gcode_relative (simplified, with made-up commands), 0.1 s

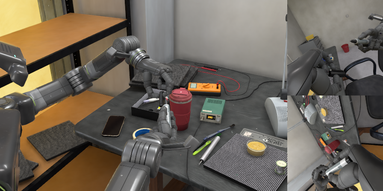R 529 -48 1094, 29 90 32, 41 19 -89, 8, tips 15 31 124, 25 54 126, 6 54 125, -10 43 56, -22 42 51. L 559 86 1068, 6 -52 -85, -65 63 -43, 5, tips 18 -32 106, 18 -61 108, 6 -45 64, -10 -43 56, -22 -42 51. Camera 304 -763 1546, 20 86 -46, 97 -25 -4

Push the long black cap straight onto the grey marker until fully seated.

T1 G91 G1 X0.0 Y0.0 Z0.0 A0.0 B0.0 C0.0 S0.0
T2 G91 G1 X-2.1 Y-12.8 Z15.4 A-2.3 B2.1 C1.5 S0.0
